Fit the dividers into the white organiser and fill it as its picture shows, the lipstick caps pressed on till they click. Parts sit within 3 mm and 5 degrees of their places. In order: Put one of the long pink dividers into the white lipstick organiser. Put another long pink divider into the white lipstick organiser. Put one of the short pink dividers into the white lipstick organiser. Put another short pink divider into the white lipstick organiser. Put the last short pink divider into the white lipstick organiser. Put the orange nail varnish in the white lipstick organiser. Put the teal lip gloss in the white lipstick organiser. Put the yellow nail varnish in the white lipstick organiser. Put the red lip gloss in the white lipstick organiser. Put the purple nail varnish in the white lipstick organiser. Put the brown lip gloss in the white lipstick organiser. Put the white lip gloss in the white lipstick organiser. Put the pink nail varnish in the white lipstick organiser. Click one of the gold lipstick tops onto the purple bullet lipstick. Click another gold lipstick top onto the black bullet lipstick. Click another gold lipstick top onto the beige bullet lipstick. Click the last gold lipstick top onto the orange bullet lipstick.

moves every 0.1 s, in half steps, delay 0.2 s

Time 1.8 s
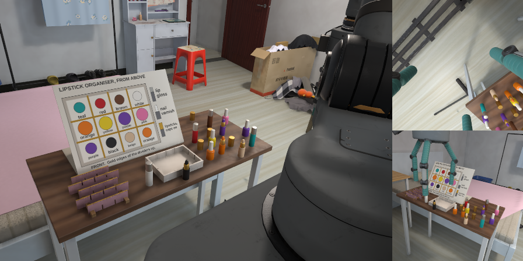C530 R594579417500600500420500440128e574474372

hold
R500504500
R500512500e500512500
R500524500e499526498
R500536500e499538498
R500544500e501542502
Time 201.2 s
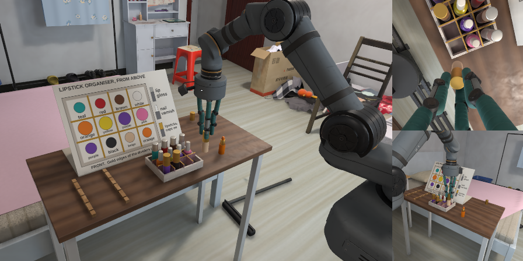C530 R510624457501600500412501548024e551528420

R451528478501484502500
R478524490501492502500
R493510498
hold
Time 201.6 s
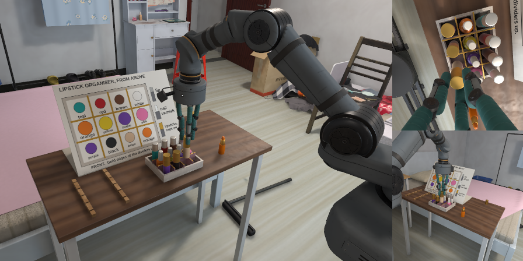C530 R501628453501600501408501539024e544533418

hold
R503518501
R503534501
R500538500
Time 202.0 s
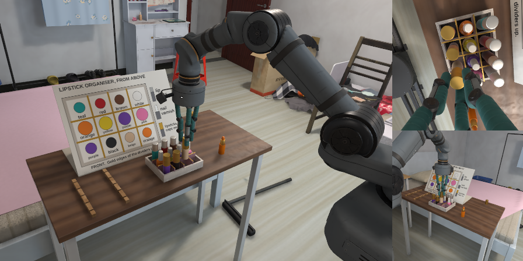C530 R502631453501600501408501539024e543534418

R498534501
R500528500
R500520500
hold
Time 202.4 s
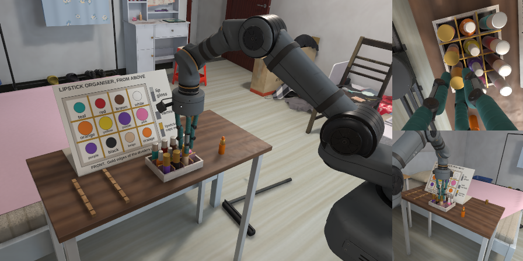C530 R502637453501600501408501539024e542537420

R500504500500500500515
R500500500500500500505
R500500500
hold
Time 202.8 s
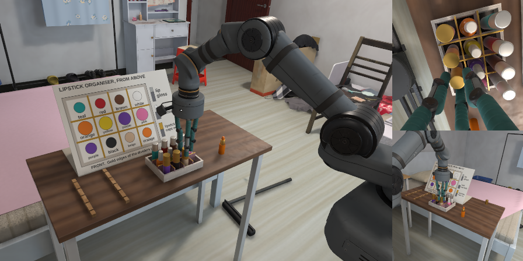C530 R502639453501600501408501539032e541537420

hold
hold
R500486500
R501466502501500502510
R501444508504502505500
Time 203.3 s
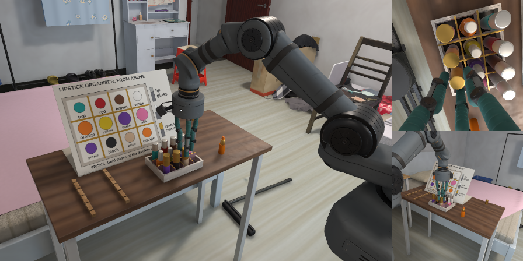C530 R502638453501600501408501539029e542537420

R503432522507506508500
R506448555513512515500
R508476588519516519500
R509494604520518523500
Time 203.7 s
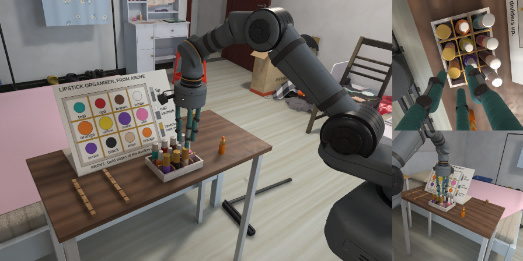C530 R502626457496600505409494542039e547529418

R508500607523518524500
R508500607523518526500
R508500605523518526500
R510502606523518526500
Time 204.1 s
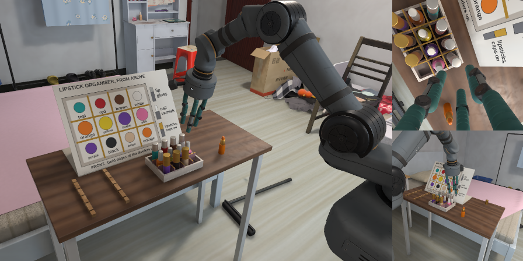C530 R504625479481596522419472551039e554529424

R509504604523518524500
R508502605525518523500
R506502608525518525500
R508504605523518526500
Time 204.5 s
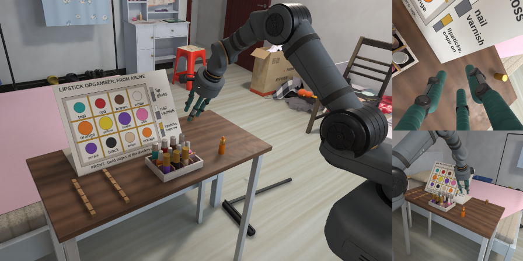C530 R505625501469586540433450555039e558532431

R508506607523520526500
R508512605523520526500
R506520601525518525500
R506534595525518525500
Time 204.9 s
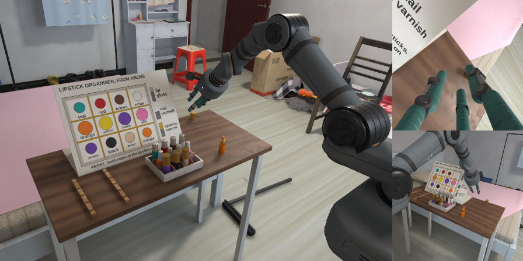C530 R507626524461571559452430553039e563541443

R504550583523516526500
R499560555520514523500
R501560527516512518500
R498538507
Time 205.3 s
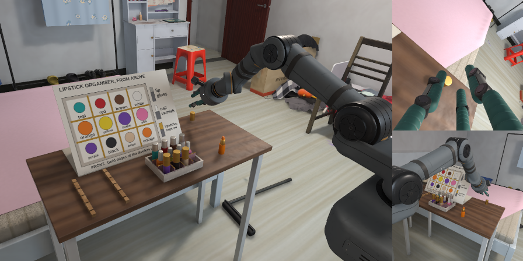C530 R509635544459553574472415545039e564560452

R498514501505502503500
R497500499503500501500
hold
hold
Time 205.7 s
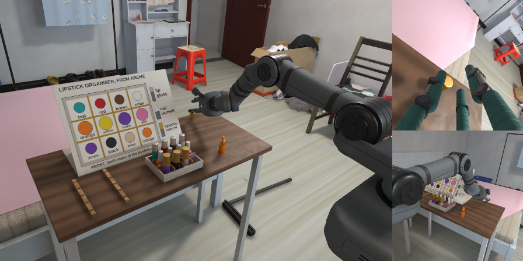C530 R509641546460546579479411541039e563566453

hold
hold
R494510513
R489518525
R489528523
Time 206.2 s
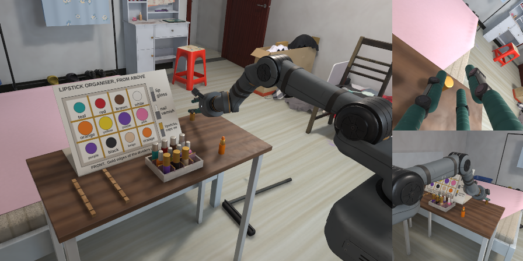C530 R509641546459546579479411541039e563568453

R494532513
R497528505
R499520503500500500482
R500514500
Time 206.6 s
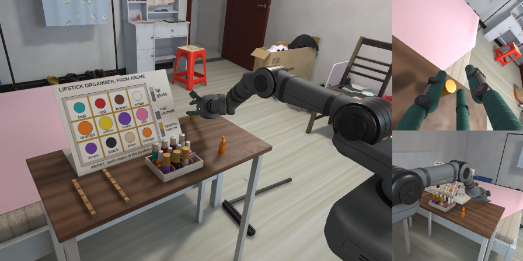C530 R507648550460546579479411541039e563577454

hold
R500502500
hold
hold
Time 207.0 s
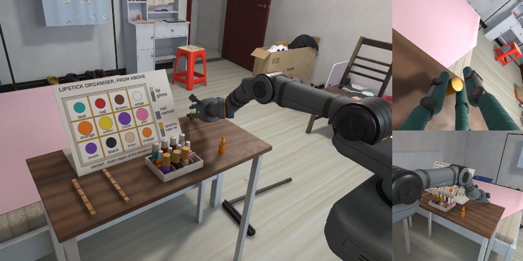C530 R507650550460546579479411541028e563579453

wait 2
R500500500500500500504
hold
R500494500
R502482499500496500500
R507468489500490500500
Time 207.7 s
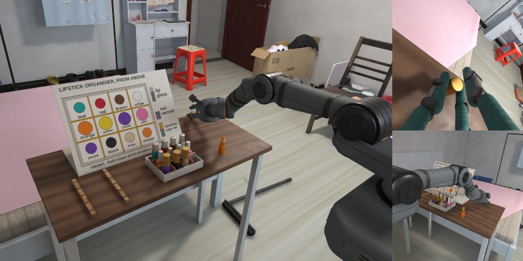C530 R507650550460546579479411541027e563579454

R519460468500482500500
R530460444500474500500
R538468424498466501490
R541476413498462501500e569430511
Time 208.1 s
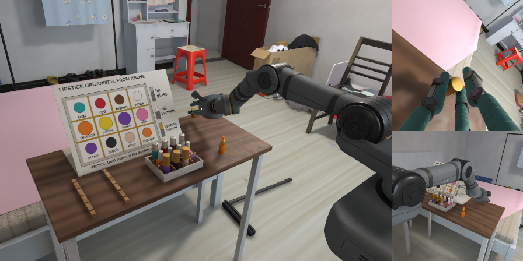C530 R511642544451545574474411537027e570565456

R543480408498462501500e566442510
R541482406498462501504e568452507
R542482406498460501500e571458506
R545480407498460501500e571464506
